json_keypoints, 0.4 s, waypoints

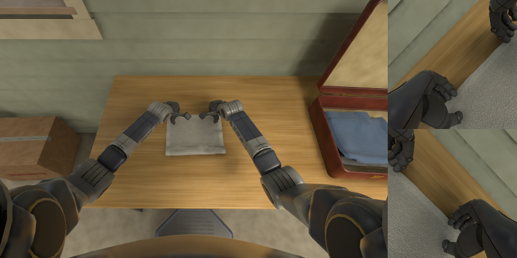R 593 -88 817, 0 0 -100, 97 25 0, 29, tips 15 25 124, 21 69 125, 4 69 125, -12 70 122, -28 72 109. L 585 103 817, 0 0 -100, -99 17 0, 29, tips 14 -24 125, 21 -68 125, 4 -68 125, -12 -69 122, -28 -71 109. Base. Head 1 60. Camera 99 1 1561, 50 1 -87, 2 -100 0
{"right": {"points": [593.6, -87.5, 937.1, 569.6, -93.9, 817.1, 617.4, -81.7, 817.0], "thumb": [14.7, 24.5, 124.4], "index": [20.7, 68.8, 125.1], "middle": [4.0, 68.9, 124.9], "ring": [-12.3, 70.0, 121.8], "little": [-28.0, 71.7, 109.0]}, "left": {"points": [584.5, 103.1, 936.6, 560.4, 106.9, 816.5, 609.1, 98.7, 816.6], "thumb": [14.4, -23.8, 124.6], "index": [21.1, -68.1, 125.0], "middle": [4.0, -68.2, 124.8], "ring": [-12.5, -69.2, 121.7], "little": [-28.0, -71.2, 109.2]}, "base": [0.0, 0.0, 0.000], "head": [0.018, 1.048]}

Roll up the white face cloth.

{"right": {"points": [593.2, -87.5, 933.2, 577.4, -91.7, 813.3, 608.0, -83.9, 813.1], "thumb": [15.7, 39.9, 121.6], "index": [20.7, 62.4, 124.1], "middle": [4.0, 65.4, 124.2], "ring": [-12.3, 64.0, 121.8], "little": [-27.0, 65.7, 109.0]}, "left": {"points": [583.9, 103.0, 931.9, 568.3, 105.4, 811.9, 598.7, 100.3, 811.8], "thumb": [16.5, -40.4, 120.4], "index": [20.9, -61.1, 123.0], "middle": [4.0, -65.4, 123.8], "ring": [-12.5, -64.2, 121.7], "little": [-27.0, -66.2, 109.2]}, "head": [0.020, 1.046]}
